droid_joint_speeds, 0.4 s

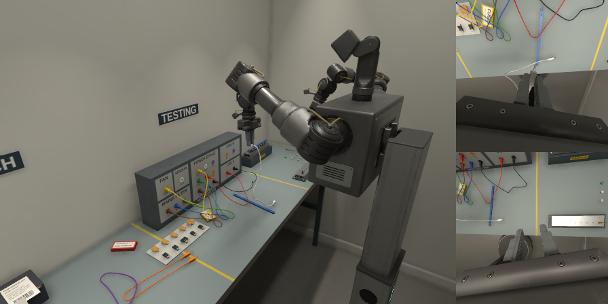R joints 125 76 -101 132 -79 10 130, 435 -396 410, 38 20 -91, 34 -94 -6, 30. L joints 116 -6 -115 77 -71 37 161, 524 0 363, -11 2 -99, -18 -98 0, 11. Torso joints 917. Base. Camera -231 964 807, 64 -68 -37, -73 -68 -2

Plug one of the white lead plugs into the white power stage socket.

[0.00, 0.00, 0.00, 0.00, 0.00, 0.00, 0.00, 0.73, -0.29, 0.30, -0.14, 0.22, 0.30, -0.71, 0.15, 1.00, 0.001, 0.000, 0.000, 0.000]
